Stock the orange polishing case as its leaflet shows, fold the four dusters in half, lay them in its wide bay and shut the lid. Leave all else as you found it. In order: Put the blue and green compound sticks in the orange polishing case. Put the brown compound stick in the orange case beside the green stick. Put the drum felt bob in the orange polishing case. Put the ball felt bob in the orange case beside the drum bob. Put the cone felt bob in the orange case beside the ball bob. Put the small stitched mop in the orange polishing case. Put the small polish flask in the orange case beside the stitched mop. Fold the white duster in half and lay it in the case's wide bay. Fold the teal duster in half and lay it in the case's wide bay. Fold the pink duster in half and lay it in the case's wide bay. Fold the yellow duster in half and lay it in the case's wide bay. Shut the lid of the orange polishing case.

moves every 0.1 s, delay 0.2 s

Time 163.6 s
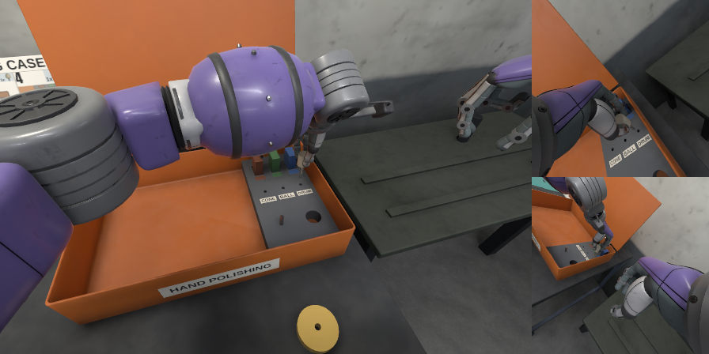C544 R584551325500600500436500576031t515524625i523570626m506569625r490540566e626531245 L522582350500600500517500401014t515469624i524439625m506439625r490457555e459532290 E488544

L499511501499500498500
L500510500499500498500
L500506500500500498500
hold
L499500500
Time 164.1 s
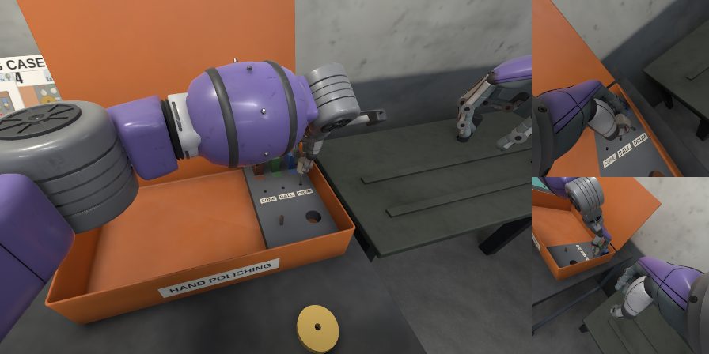C544 R584551325500600500436500576031t515524625i523570626m506569625r490540566e626531245 L522586350504600499517499401014t515469624i524439625m506439625r490457555e457536290 E488544

hold
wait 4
L499501500
L500503499
L500504499
L500503500
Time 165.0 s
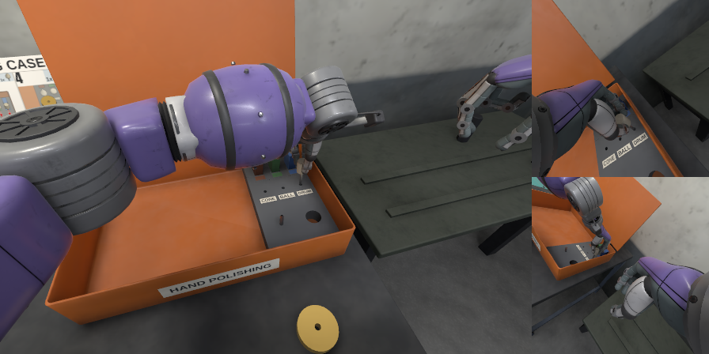C544 R584551325500600500436500576031t515524625i523570626m506569625r490540566e626531245 L522587350504600500517499401014t515469624i524439625m506439625r490457555e457536290 E488544

L500503500
L500504500
L500504500
L500503500
L500503500
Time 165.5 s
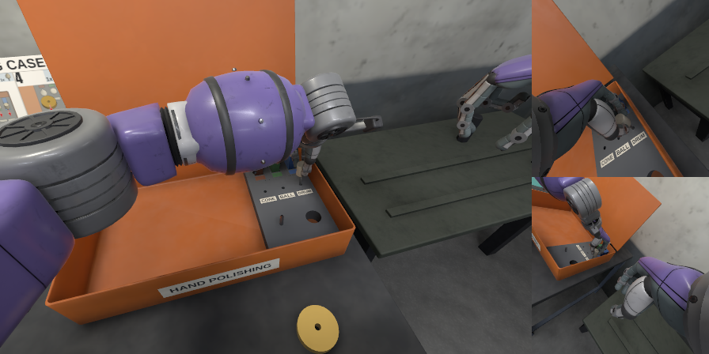C544 R584551325500600500436500576031t515524625i523570626m506569625r490540566e626531245 L522589350504600500517499401014t515469624i524439625m506439625r490457555e457537290 E488544

L500504500
L500504500
L500503500
L500503500
L500503500
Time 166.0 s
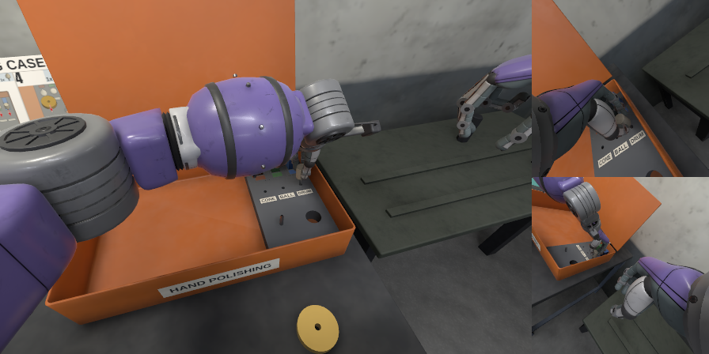C544 R584551325500600500436500576031t515524625i523570626m506569625r490540566e626531245 L522591349504600499517499401014t515469624i524439625m506439625r490457555e457538290 E488544

L500503500
L500503500
L500504500
L500504500
L500503500
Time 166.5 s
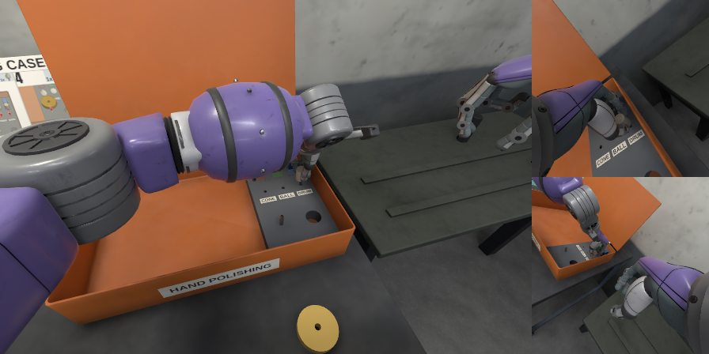C544 R584551325500600500436500576031t515524625i523570626m506569625r490540566e626531245 L522593350504600500517499401014t515469624i524439625m506439625r490457555e457540289 E488544

L500503500
L500504500
L500504500
L500503500
L500500500
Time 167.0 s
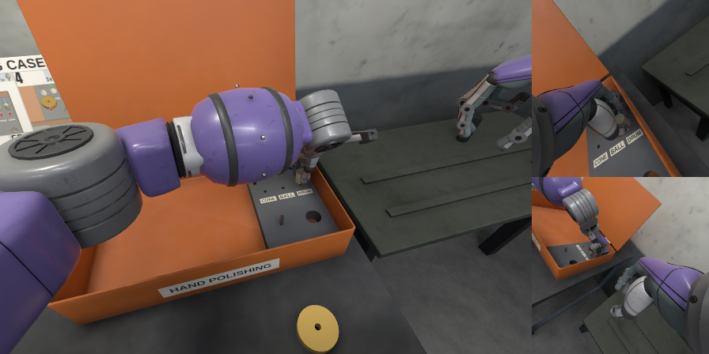C544 R584551325500600500436500576031t515524625i523570626m506569625r490540566e626531245 L522594350504600500517499401014t515468624i524439625m506439625r490457555e457541289 E488544

hold
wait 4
Lt501493498i499504499m500505498
Lt500499500i500501500m500501500
Lt500501500i500499500m500499500
Lt500501500i500498500m500498500
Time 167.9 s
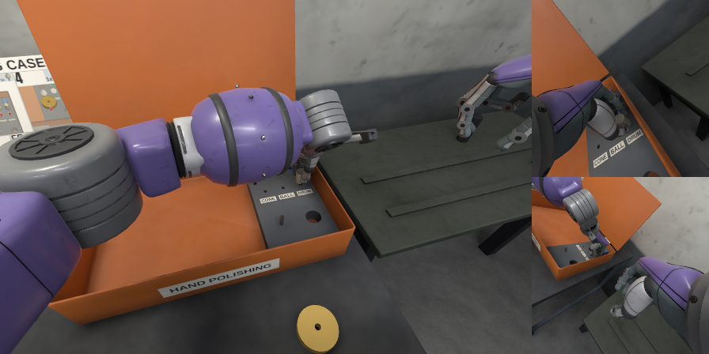C544 R584551325500600500436500576031t515524625i523570626m506569625r490540566e626531245 L522594350504600500517499401015t515469624i524439625m506439625r490457555e457540289 E488544

Lt500501500i500497500m500498500
Lt500502500i500497500m500497500
Lt500507500i500492500m500492500r500501503
Lm500493500r500503506
Lt500504500i499495500r500502507
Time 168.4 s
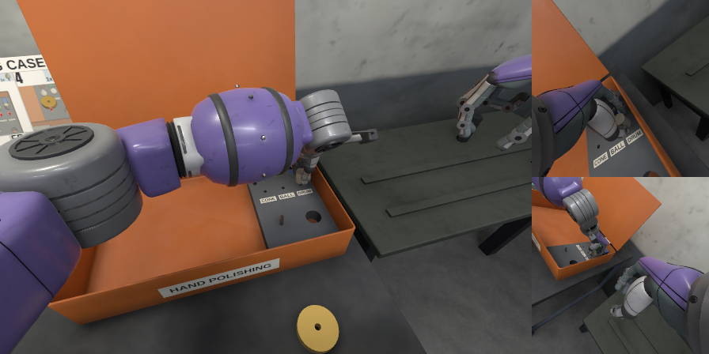C544 R584551325500600500436500576031t515524625i523570626m506569625r490540566e626531245 L522594350504600499517499401022t515472624i525435625m506435625r490457555e457541289 E488544

Lr500502506
Lr500501504
Lr500500503
hold
hold
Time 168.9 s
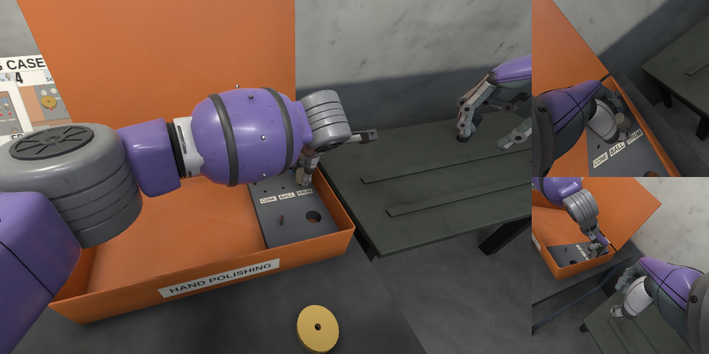C544 R584551325500600500436500576031t515524625i523570626m506569625r490540566e626531245 L522594350504600499517499401034t515478624i524429626m506429625r490460565e457541289 E488544

hold
L500489500t500504500i500496500m500496500
L499477499
L497470498
L494469496500501500500
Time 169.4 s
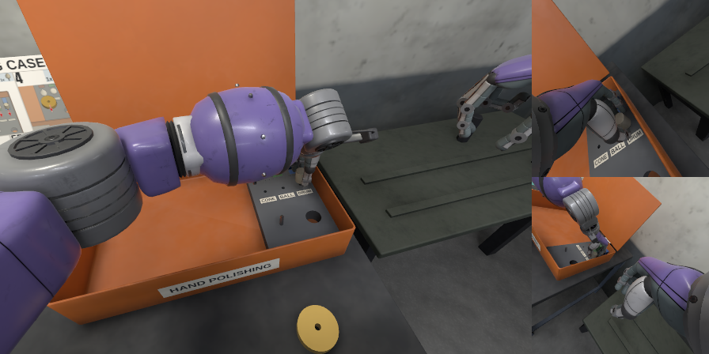C544 R584551325500600500436500576031t515524625i523570626m506569625r490540566e626531245 L522591350504600500517499401038t515479624i524427626m506427625r490460566e457538290 E488544

L486472492500504501500
L477477487500507501500e468485499
L470481483500509501500
L467484481500510501500
L465485480499510501500
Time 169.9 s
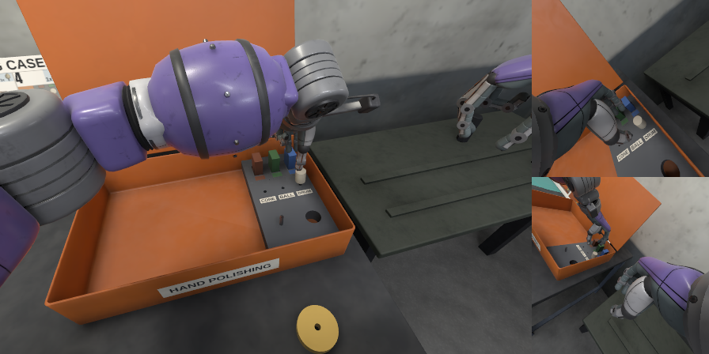C544 R584551325500600500436500576031t515524625i523570626m506569625r490540566e626531245 L514576345503600500510500400041t515481624i524425626m506425625r490459566e443531289 E488544

L466486480499510502500
L465487479499510502500e458492484
L465488478500510501500e458494481
L467492476500512501500e459499478
L467496475499513500500e459500474
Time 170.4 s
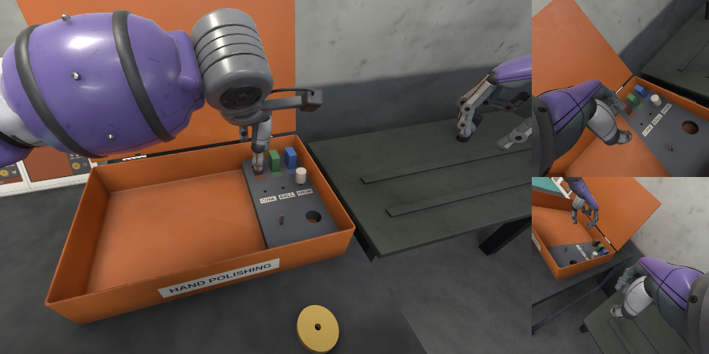C544 R584551325500600500436500576031t515524625i523570626m506569625r490540566e626531245 L495568334500600500491500400041t515481624i524425626m506425625r490459566e419528281 E488544

L466498474499513500500
L466499473499514500500
L466501472499515500500
L467501473499514500500
L467500473499514500500
